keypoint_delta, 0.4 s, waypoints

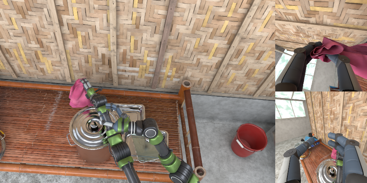R -85 1010 630, -78 -4 62, 62 0 78, 35, tips 0 -27 146, 12 26 147, -12 26 146. L -280 1348 1071, -58 -16 80, -9 99 13, 0, tips 0 6 144, 12 -6 147, -12 -8 148. Camera 1783, 6 80 60, 100 -7 0

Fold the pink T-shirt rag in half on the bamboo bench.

R501499501502502501496502495t500499500i500501500m500500500 L457522470489529493486529497t500472482i500524487m500527485
